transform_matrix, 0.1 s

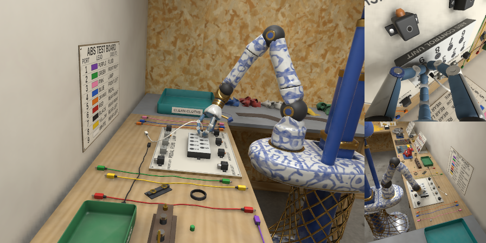R 441 -69 62, 38 45 -81, 62 52 58, 10, tips 0 -7 142, 15 4 146, -15 6 146. Base. Camera 524 1164 516, 2 -95 -31, -100 -5 8
matrix: -0.683 0.622 0.384 0.441 0.727 0.523 0.445 -0.069 0.076 0.583 -0.809 0.062; gripper: 0.010; thumb: 0.000 -0.007 0.142; index: 0.015 0.004 0.146; middle: -0.015 0.006 0.146
base: 0.000 0.000 0.000

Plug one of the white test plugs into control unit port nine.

matrix: -0.683 0.622 0.384 0.441 0.727 0.523 0.445 -0.069 0.076 0.583 -0.809 0.061; gripper: 0.025; thumb: 0.000 -0.019 0.145; index: 0.019 0.009 0.146; middle: -0.020 0.011 0.146
